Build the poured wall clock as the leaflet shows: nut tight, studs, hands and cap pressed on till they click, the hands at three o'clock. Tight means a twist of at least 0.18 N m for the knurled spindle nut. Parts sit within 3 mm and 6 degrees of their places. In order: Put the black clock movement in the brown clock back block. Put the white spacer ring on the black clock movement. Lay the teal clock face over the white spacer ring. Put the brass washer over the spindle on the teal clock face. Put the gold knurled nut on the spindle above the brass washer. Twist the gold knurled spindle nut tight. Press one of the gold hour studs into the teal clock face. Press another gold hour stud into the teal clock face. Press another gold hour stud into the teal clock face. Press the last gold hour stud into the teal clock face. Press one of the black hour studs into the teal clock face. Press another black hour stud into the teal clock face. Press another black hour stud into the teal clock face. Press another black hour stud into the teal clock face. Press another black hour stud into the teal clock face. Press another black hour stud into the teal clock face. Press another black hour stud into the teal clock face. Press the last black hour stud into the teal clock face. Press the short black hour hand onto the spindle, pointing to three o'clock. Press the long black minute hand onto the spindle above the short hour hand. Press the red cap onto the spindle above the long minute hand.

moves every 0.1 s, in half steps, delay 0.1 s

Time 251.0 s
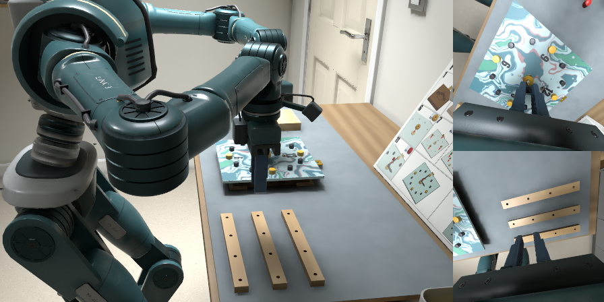C524 R509600427500600500512500401021e475552360 L517606494500600500587500549012e496553567

L499502502
L499504502
L500508500
L500512500
L500512500
L500512500
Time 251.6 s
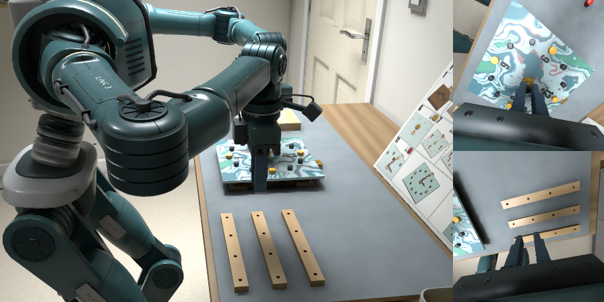C524 R509600427500600500512500401021e475552360 L517608494500600500587500549012e495554567

L500512500
L500512500
L500510500
L500512500
L500512500
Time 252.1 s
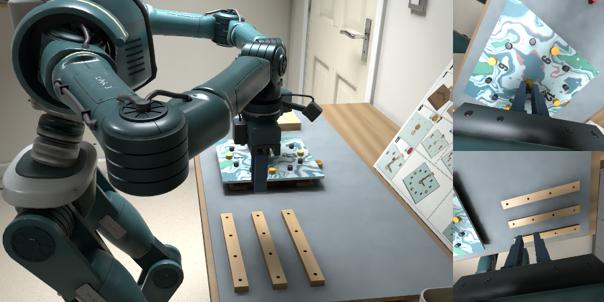C524 R509600427500600500512500401021e475552360 L517611494500600500587500549012e495555567

L500512500
L500510500
L500510500
L500512500
L500518500
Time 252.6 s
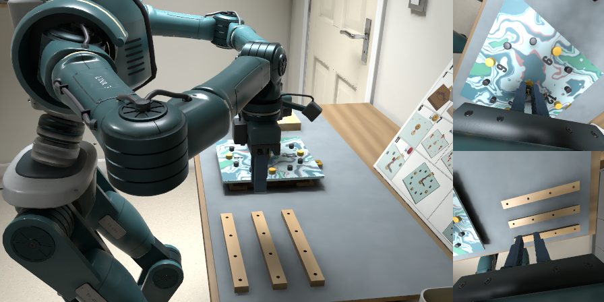C524 R509600427500600500512500401021e475552360 L517613494501600500587500549012e495557567

L500500500
hold
hold
hold
hold
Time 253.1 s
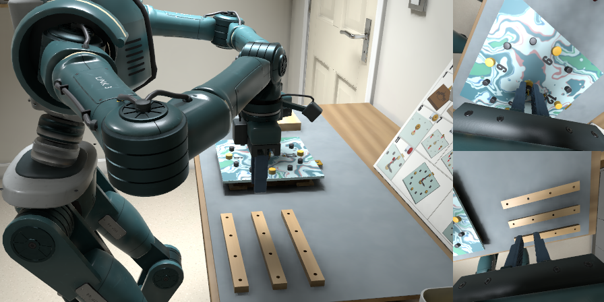C524 R509600427500600500512500401021e475552360 L517613494500600500587500549012e495557567

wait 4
L500500500500500500514
L500500500500500500511
hold
hold
L500484500
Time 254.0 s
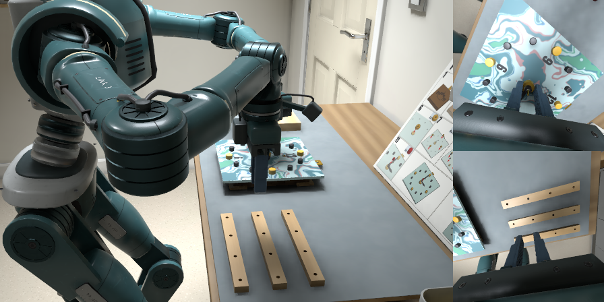C524 R509600427500600500512500401021e475552360 L517613494500600500587500549023e495557567

L500454500
L495446514
L485466541500504500500
L474490566500506500500
L466506584500508500500
